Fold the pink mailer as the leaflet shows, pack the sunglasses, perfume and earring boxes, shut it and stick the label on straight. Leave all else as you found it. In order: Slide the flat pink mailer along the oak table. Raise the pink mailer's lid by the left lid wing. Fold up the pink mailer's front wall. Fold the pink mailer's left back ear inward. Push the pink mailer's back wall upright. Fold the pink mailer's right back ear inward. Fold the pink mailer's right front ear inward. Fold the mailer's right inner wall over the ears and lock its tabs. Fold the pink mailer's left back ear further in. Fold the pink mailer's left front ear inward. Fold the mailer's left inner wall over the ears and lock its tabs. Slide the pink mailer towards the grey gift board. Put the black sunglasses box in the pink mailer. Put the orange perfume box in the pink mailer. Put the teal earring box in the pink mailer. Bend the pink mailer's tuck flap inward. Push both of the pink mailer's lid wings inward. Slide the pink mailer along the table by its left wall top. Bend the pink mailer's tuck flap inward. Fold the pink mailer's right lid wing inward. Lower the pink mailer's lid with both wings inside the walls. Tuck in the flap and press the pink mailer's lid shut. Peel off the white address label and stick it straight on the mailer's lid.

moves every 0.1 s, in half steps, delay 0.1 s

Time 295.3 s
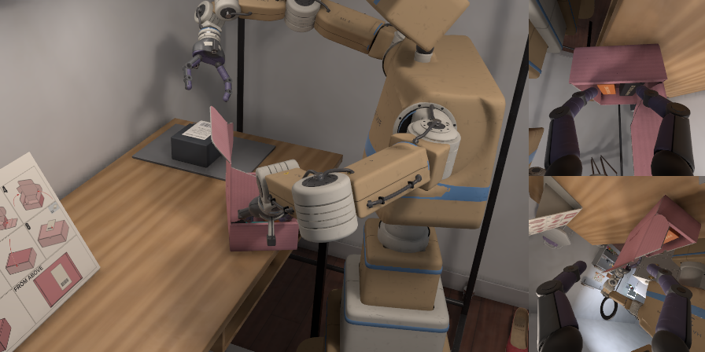C529 R469655626503560420585541534090t500447646i500553647e530611667 L507702549493572569400500490057t500537646i500463647e530630451

Rt500501500i500499500 L493516506
Rt500504500i500491500 L483510500500504500500
Rt500499500i500502500 L468510500499508502500t500502501
L455510500499510502500i500504500
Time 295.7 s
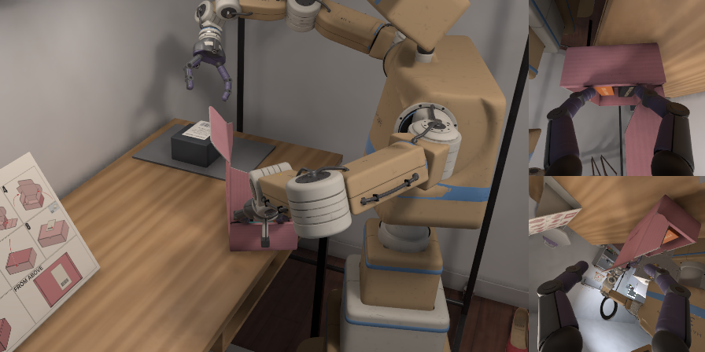C529 R469655626503560420585541534083t500449646i500548647e530611667 L504703551496571570400501493061t500535645i500458646e527630454

L451508500497510503500t500499500i500507500
L449508500497510503500t500494499i500515499
L451508500499508504500t500489498i500524498
Ri500501500 L451508499499508504500t500488497i500527496
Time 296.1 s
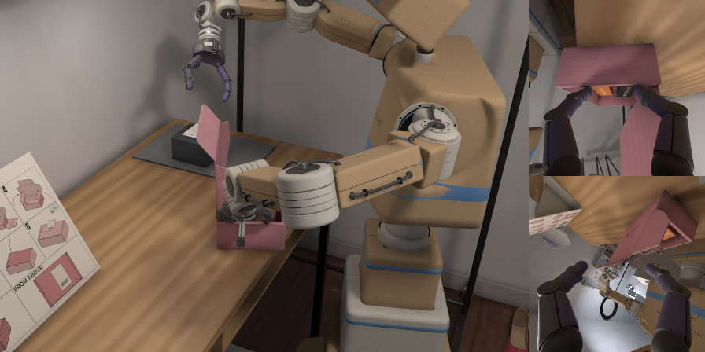C529 R468655626503560420585541534087t500448646i500551647e530611666 L493704552502571570400501502046t500528644i500465646e522630460

L455502500497510503500t500497500i500516498
L455502500497510503500t500505501i500505500
L461502500499508502500t500509502i500495502
L477502500499506502500t500510502i500491502
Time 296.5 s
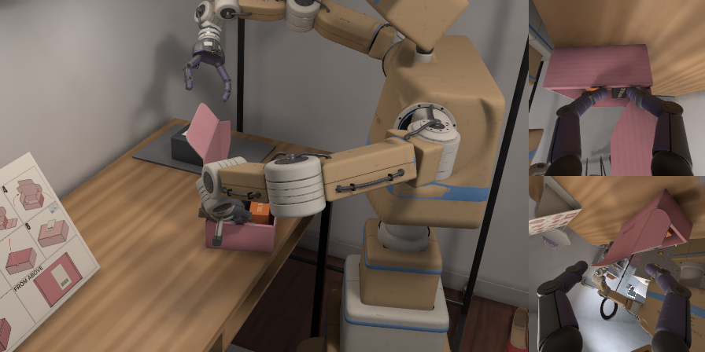C529 R468655626503560420585541534087t500448646i500552647e530611667 L484704552507572569400501509029t500524643i500479644e518630467

Lt500510502i500490502
Lt500509502i500491502
Lt500509502i500491502
Rt500506500i500495500 L501500498i500491502
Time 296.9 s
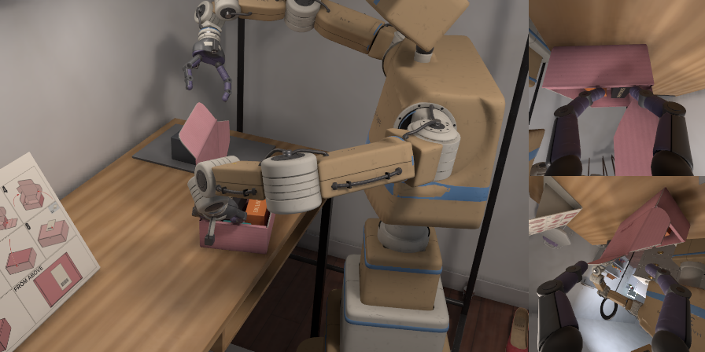C529 R469655626503560420585541534087t500448646i500552647e530611667 L483704552507572569401500511037t500528644i500474645e517630468

Rt500512500i500489500 L501496496t500509502i500492502
Ri500488500 L503490493t500509501i500491501
Rt500507500i500489500 L512486485497500501500t500509501i500492501
Rt500504500i500495500 L522484483496504500500
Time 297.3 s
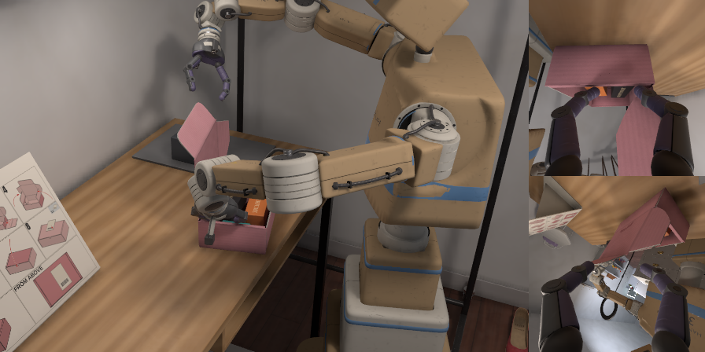C529 R468655626503560420585541534066t500459646i500542647e530611667 L483703551507572569401500510054t500535646i500465647e518629467

Rt500503500i500496500 L530488488496506500500t500504500i500497500
Rt500501499i500496499 L530494494496504500500t500501500e503486497
Rt500506499i500489498 L520502503
Rt500503500i500496500 L510506508
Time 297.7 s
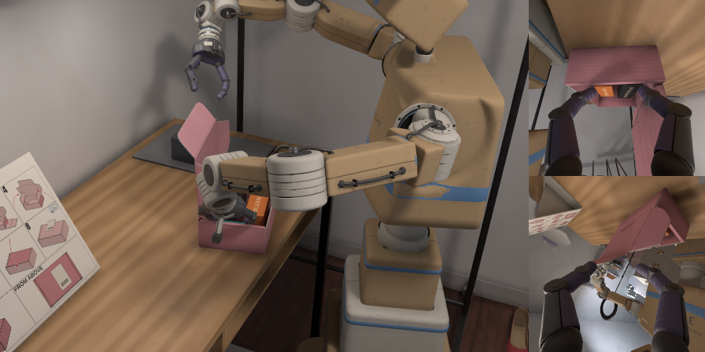C529 R468655626503560420585541534055t500463646i500534646e530611667 L488702549508574566401500513062t500540646i500461647e520626464

Rt500500501i500502501 L503508508500502500500
R506498496499498502500t500498500 L503508503
R513498477489494511500 L502508501
R517496461481488516500i500502500 L504508500
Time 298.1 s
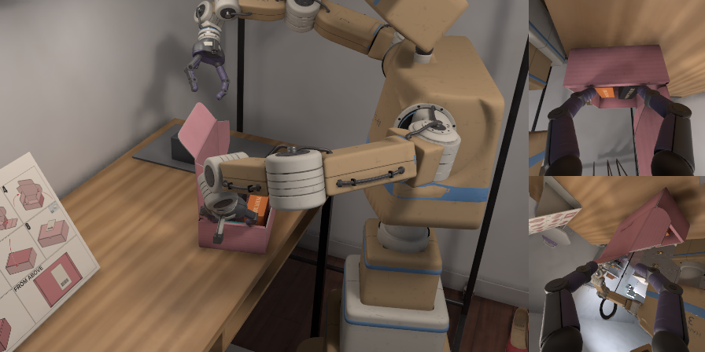C529 R469655624503557418583545534056t500463646i500535647e530612668 L488703550508574567401499513062t500540646i500461647e519627465

R512494475487492512500 L504508500
R506496490493496506500
hold
hold
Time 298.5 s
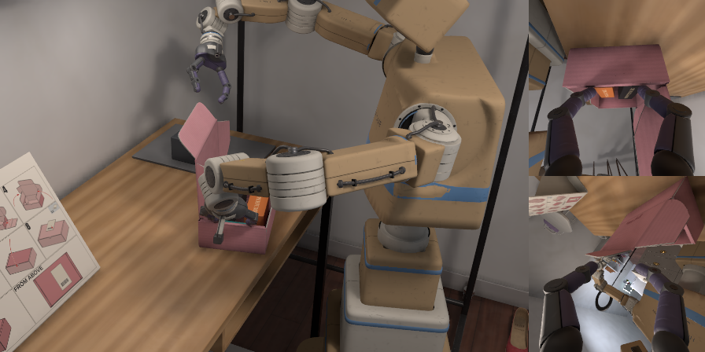C529 R470654620503552415578552535057t500463646i500536647e531613671 L488703550508574567401499513062t500539646i500460647e519627465

R503506475502506490500t500498501i500502500 L505510498i500501500
R502514449502512479500 Lt500500501
R501518430502516473500t500499500 L503512497
R501520425504516474500
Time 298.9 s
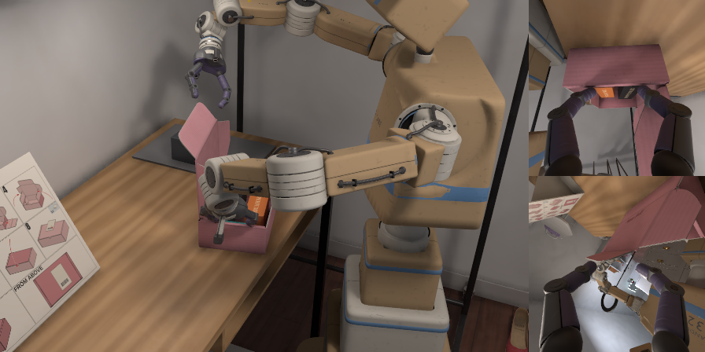C529 R470656614504552415585543530060t500461647i500538647e530615669 L488703550508574567401499513062t500539646i500461646e519627465

R503520441
R507520464499500502500 Li500502500
R509518486497492518500
R512516502497486529500 Li500503500
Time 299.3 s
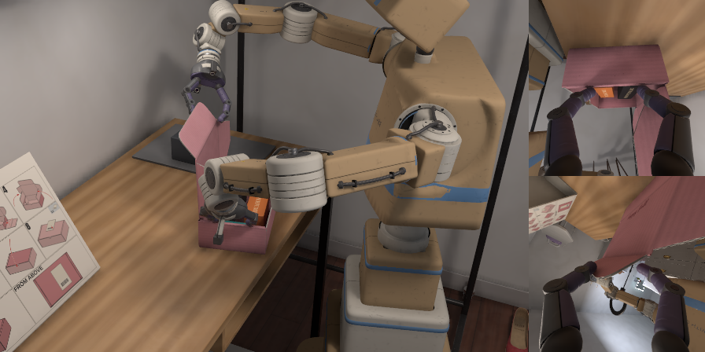C529 R470662603503553415587540528060t500462646i500538647e528620666 L488703550508574567401499513062t500539646i500460646e519627465

R515508506498486538500 Lt500502500
R518498503500488545500
R521490502503492548500 Lt500502501
R522486500503494553500 L505510498
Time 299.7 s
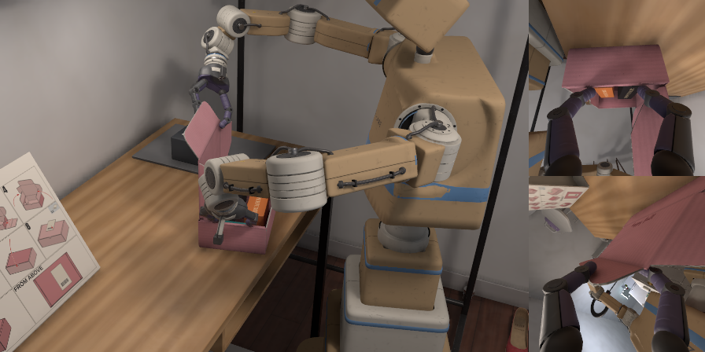C529 R473663604496553415571561535060t500461646i500538647e531624675 L488703550508574567401499513062t500539646i500460646e519627465

R522486498503494555500 Li500503500
R522490498505494555500e535534550
R522494498506496556500e534532545
R523498496506496556500e537526542 Li500503500
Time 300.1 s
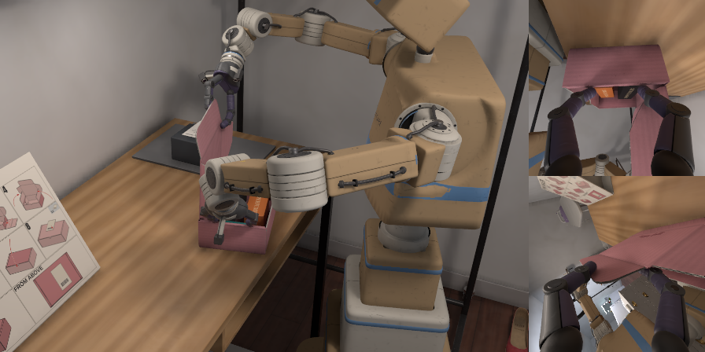C529 R476661603476551417537583541061t500461646i500539647e541631691 L488703550507574567401498513062t500539646i500461647e519627465

R525500497506498556500
R525504497506500556500i500499499
R526510495506504562500
R527516495505506566500i500499500
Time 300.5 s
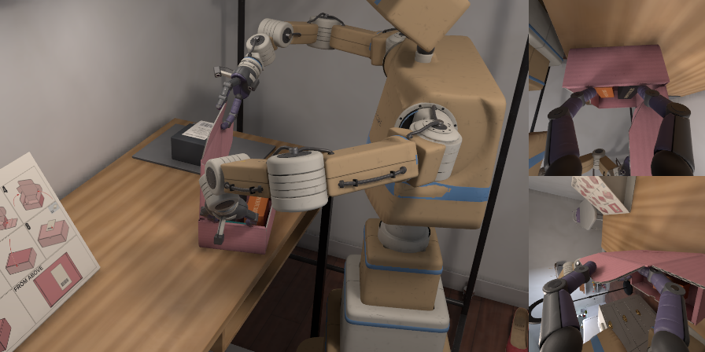C529 R481662603456541420499589546060t500461646i500537646e550637699 L488703550507574567401498513062t500540646i500461647e519627465

R525522497505508566500
R521528495504508568500
R517534494502508563500i500501500
R515544495499508558500 Lt500501500
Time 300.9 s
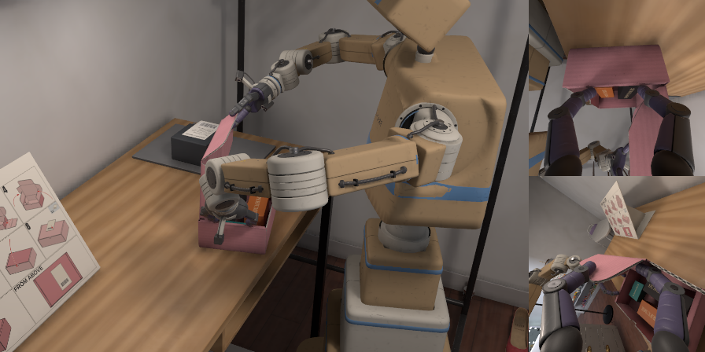C529 R485666602437518424462578550059t500460646i500536646e560651702 L488703550507574567401498513062t500540646i500461647e519627465

R507558498500508540500i500503500
R500566500497506518500t500503501
R492558499499502491500 Lt500501500
R489538500500498477500t500504500i500496500
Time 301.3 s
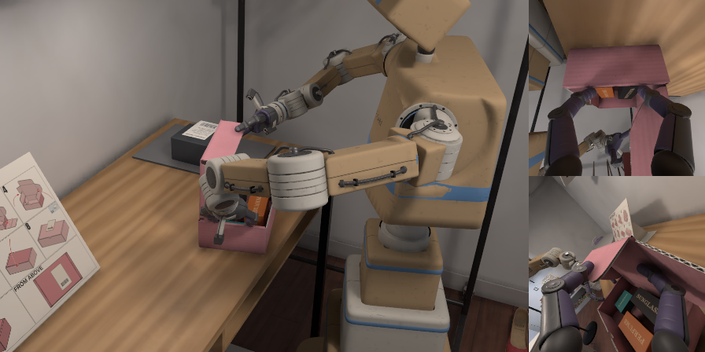C529 R485677602433508426453573550063t500459647i500538646e563662700 L488703550508574567401499513062t500540646i500461647e519627465

R496498499501500492500t500506499i500490499
R507458498501502515500t500510498i500485498
R523440500501502513500t500502499i500503500
R537438510505500498500i500508501e511454528
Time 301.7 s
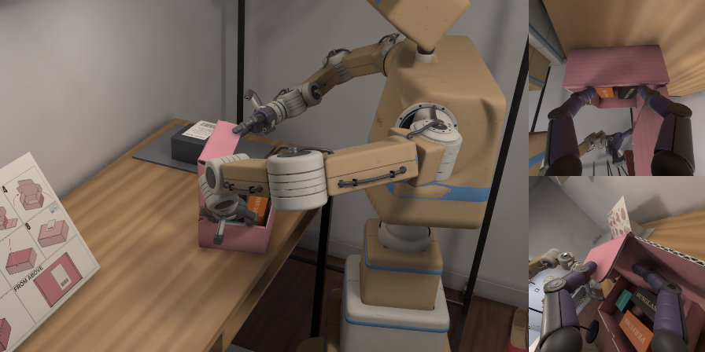C529 R485674602432508427453572551048t500464646i500528645e563661700 L488703550508574567401499513062t500540646i500461647e519627465

R542456546518504492500e534430545
R540482581532510495500t500498501e557420552
R532496589536510496500 Lt500501501
R523498573531508497500
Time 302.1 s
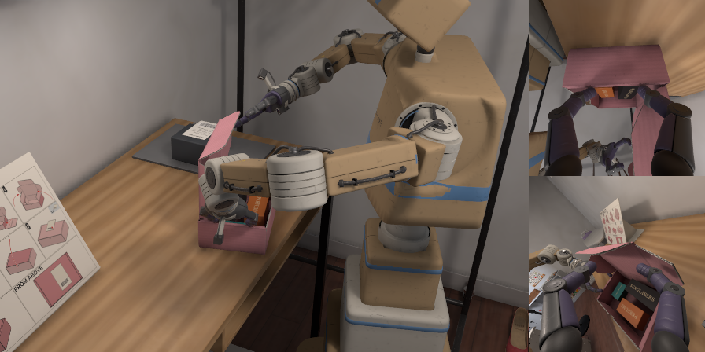C529 R494667616429523434459563566060t500461646i500538646e574645710 L488703550508574567401499513062t500540646i500461647e519627465

R511498543518506498500t500501500
R505498515
R502500501502500501500
R501498498
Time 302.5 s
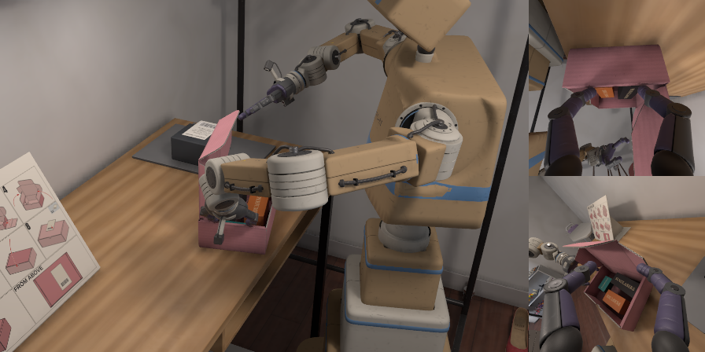C529 R495668622427529438461558572060t500461646i500538646e578641712 L488703550508574567401499513062t500540646i500461647e519627465

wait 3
R501498498 Lt500501501
R499498497
hold
hold
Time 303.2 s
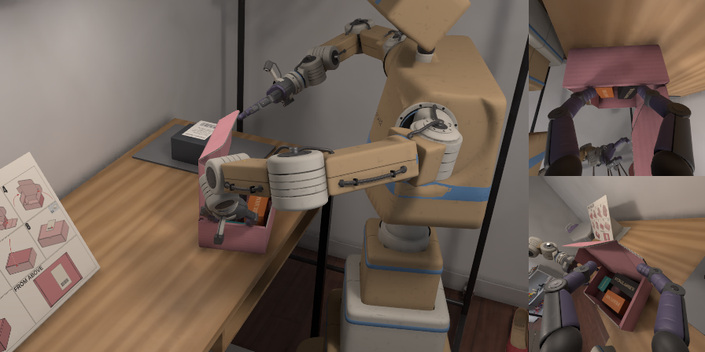C529 R495668622427529438461557572060t500462646i500538646e578641712 L488703550507574567401498513062t500540646i500461647e519627465

R501496498
hold
R499502497510502497500t500488500i500512500
R495510496527508495500t500481500i500519500
R492516493545514496500 Li500503500
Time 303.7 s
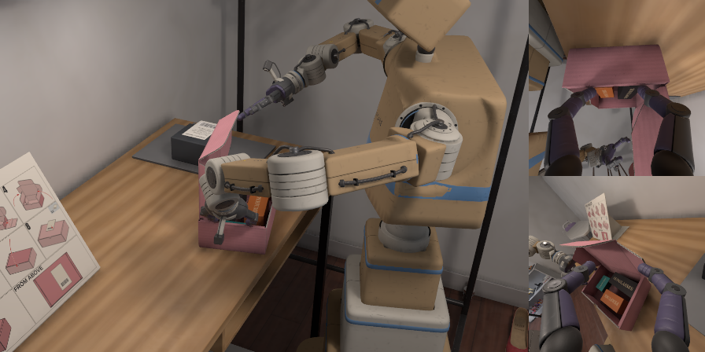C529 R494669622427535442464552577079t500451647i500547647e574641711 L488703550507574567401498513062t500540646i500461647e519627465

R488524491558518494500
R481524493565520493500
R462516494562520496500e333386370
R443508493552520498500e369382360
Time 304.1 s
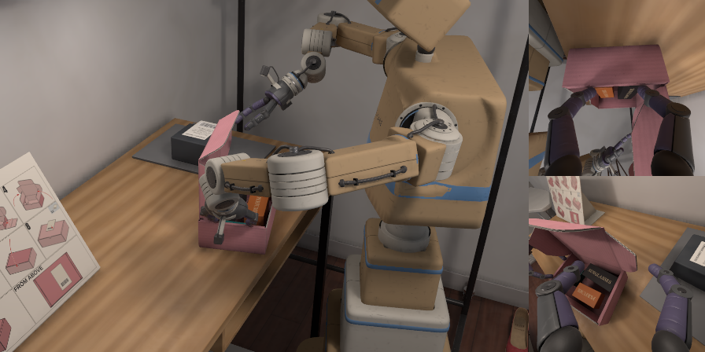C529 R489675620423556470475516596097t500443646i500556647e545628695 L488703550507574567401498513062t500539646i500461647e519627465

R444504483532512500500e425416394 Lt500502500
R453500471515508499500e456450423
R472498461503508497500e466462427
R487500456501514498500e466454410
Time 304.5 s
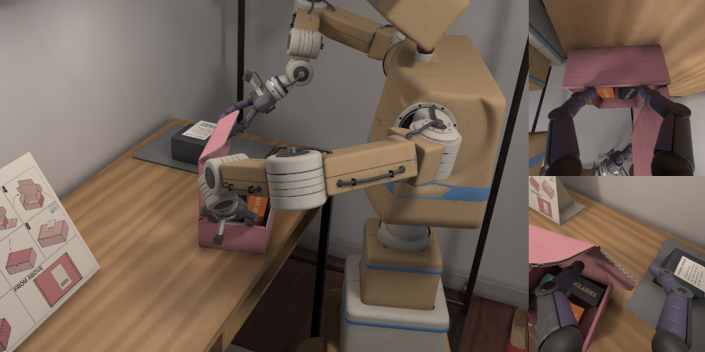C529 R479676615422560484482503598097t500443646i500557647e533614676 L488704550509574567401499514062t500540646i500462646e519627466

R500500461501524498500e467448380
R507498471500534500500e476444360
R516498476500540500500e494440348 Lt500499500
R519498477498542499500e513440353 Li500501500
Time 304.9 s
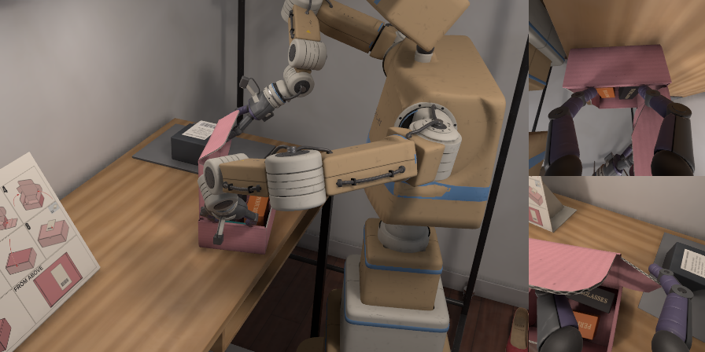C529 R479676610420560498500504600098t500443646i500557646e529606657 L488704550509574567401500514062t500541646i500462646e519627466

R519494473490540498500e526452377
R518492469484536496500e528460410
R518494464483524489500e526468448
R517496461484512485500e520472480 Li500500501
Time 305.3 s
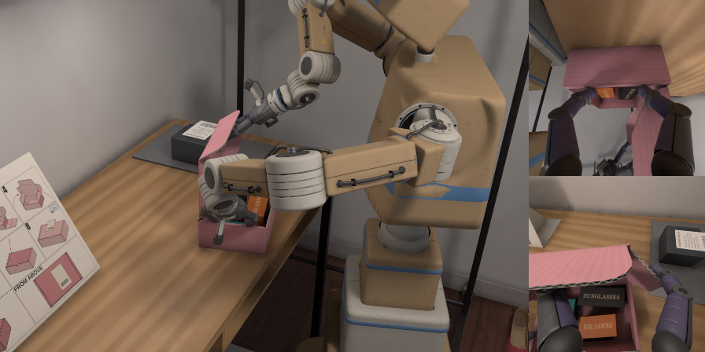C529 R483675603424563514527512596099t500443646i500559646e534593629 L488704550509574567401499514062t500541646i500462646e519627466

R520496469483492489500e514474520
R522492481480474497500i500497501e504478562 Lt500498500
R524492494479462505500i500496501
R526492499480456507500i500494501e487516619
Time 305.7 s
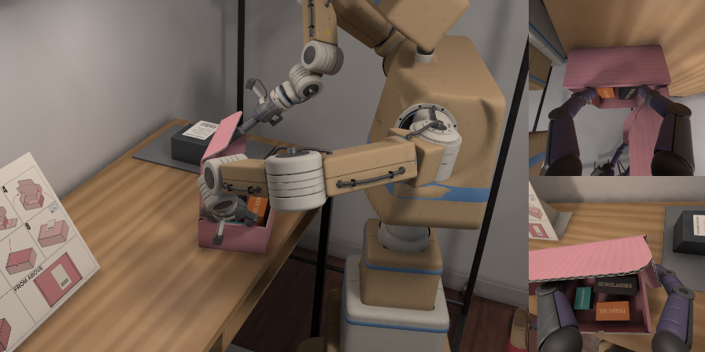C529 R487674598425566495513523596102t500443646i500561646e536589638 L488704550509574567401500514062t500540646i500462647e519627466

R529492503480452507500e487544658 Li500499501
R526492506477452509500i500492502e501576693
R524490509474454507500
R519488512476462506500i500491502 Li500499500
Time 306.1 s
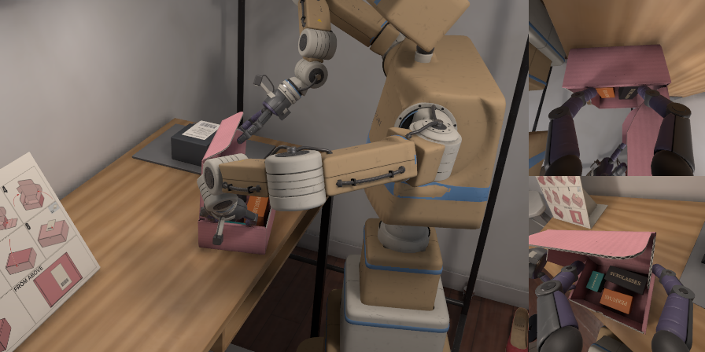C529 R492672598430559460480537590101t500443646i500560647e537602675 L488704550509574567401500514062t500540646i500461647e519627466

R510490508485476505500
Ri500492501
R504496495
Ri500493500
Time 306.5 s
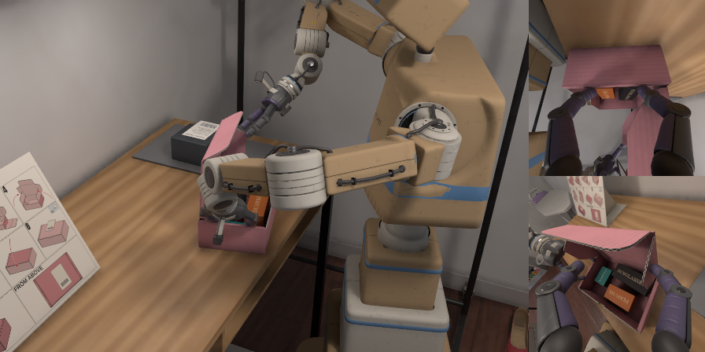C529 R493671600433554449470542585098t500443646i500557647e542612688 L488704550509574567401500514061t500540646i500462646e519627466

Ri500493500 Lt500499499
R503498499494496498500 L504508500502498501500
R504496506480484497500 L506508496510498506500i500498501
R506490517465472497500 L507508494519492512500
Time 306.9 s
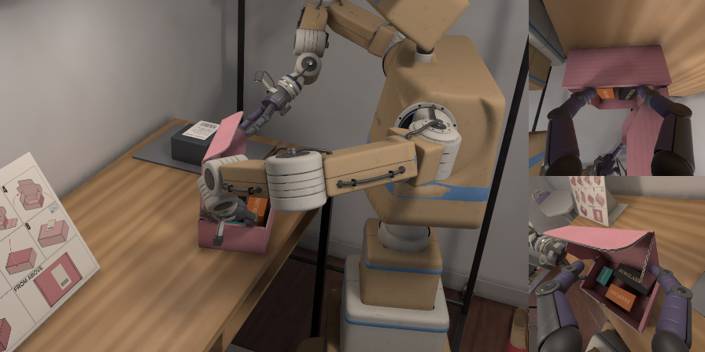C529 R493671599435553446468545583097t500443646i500556647e543613689 L488704550509573568401499514061t500539645i500462646e519627465

R505484527451464499500 L506508490521482512500t500500501
R500482528445464494500i500495500 L508508486520478514500t500501501
R489480524446478479500i500496500 L509504488518482526500i500497502
R478480517455492461500 L510502491512490535500
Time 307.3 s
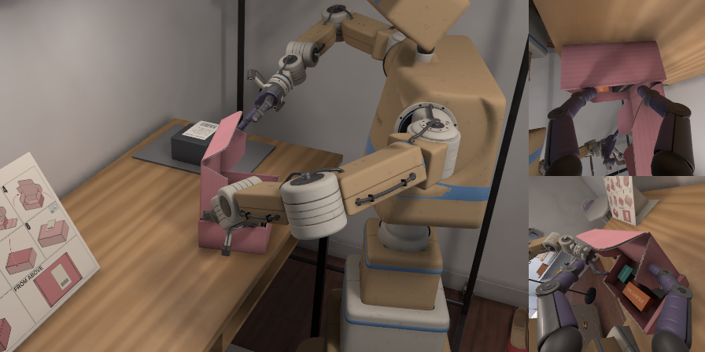C529 R493667605454530417457575551096t500443646i500555646e560631706 L489703548491560579401486500061t500539646i500462646e528634453

R475484503476506446500 L508502497507504533500
R471490491498512439500i500497501e462460477 L504504500503514525500i500496502
R469494482516516435500e442432456 L501508503501516515500i500495502
R468500477531518435500 L499508502497516507500
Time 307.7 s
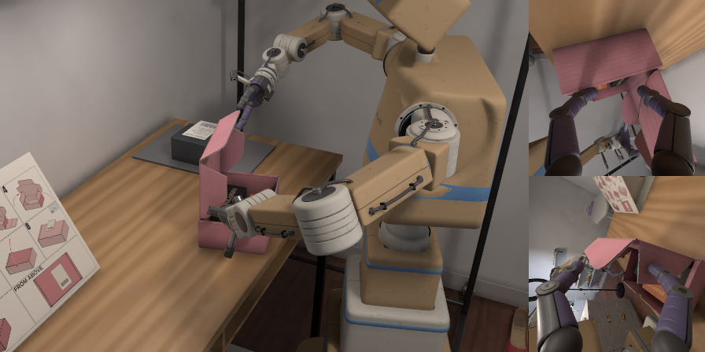C529 R487665605462542417495588547097t500443646i500556646e554625702 L490701549488555582405471506059t500539646i500463647e530636451

R468508477540518434500i500497501 L500510500496512505500i500494501
R470516478541518437500 L500510500496506505500i500493501
R476520478544516442500 Lt500501500
R485520477545510451500i500499501 L499510497499502504500i500492501
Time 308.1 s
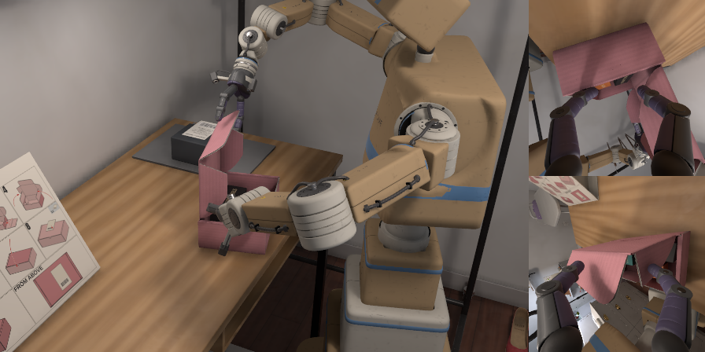C529 R482669602478572434534569564096t500443646i500555647e542613688 L490701549492556582405470512059t500539646i500463647e529635453

R498520478542502469500
R507518481535496488500 L501510496t500502500i500491501
R511510489522496498500 Li500492500
Li500491500
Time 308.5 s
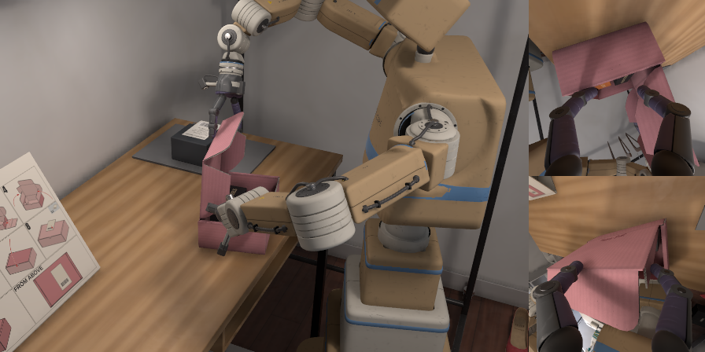C529 R482673599494590456545542579101t500441646i500558647e532602663 L490701549493556583405470512060t500540646i500463647e528635453

R502500501t500504500i500497500
Rt500508501i500492501
Rt500509501i500490501 Li500490501
Ri500489501
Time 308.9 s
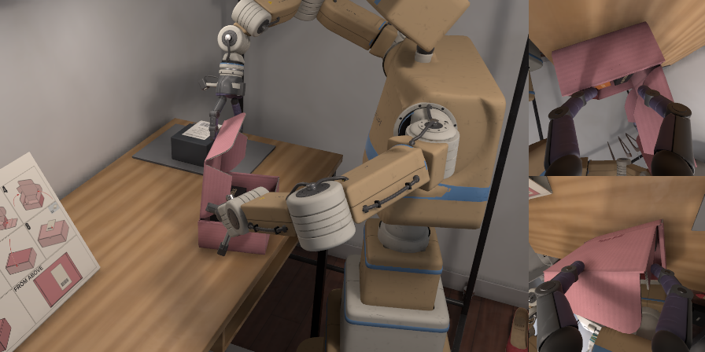C529 R482673599494590457545541579096t500445646i500558647e532602663 L490701550492556583405470512061t500540646i500462646e528635453

R510502497499496502500t500506500 L501510496497500503500
R516504498497494501500 L501512496496500500500i500490501
R525508497495492502500t500503500i500494501 L501512496496498499500i500489501
R529512496493490506500t500501500i500496500 L501512496496498499500
